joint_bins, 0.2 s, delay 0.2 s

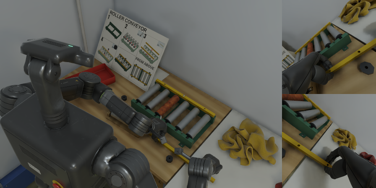R joints -23 43 19 133 32 -73 27, 328 -382 16, 0 0 -100, 99 -17 0, 8, tips 15 34 124, 23 58 126, 7 58 125, -10 42 56, -22 42 51. L joints 67 -2 -94 100 26 -93 92, 368 -145 15, 0 0 -100, -99 16 -1, 8, tips 15 -35 124, 24 -58 125, 6 -58 125, -10 -42 56, -22 -41 51. Torso joints 277. Base. Camera -247 -435 1026, 58 36 -73, 54 -84 1

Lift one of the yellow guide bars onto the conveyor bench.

127 128 129 128 130 129 126 0 127 109 135 130 140 132 129 138 133 128 127 128 128 128 128 128 128 128 128 128 128 128 0 126 147 136 130 117 132 129 117 133 128 129 128 128 128 128 128 128 128 128
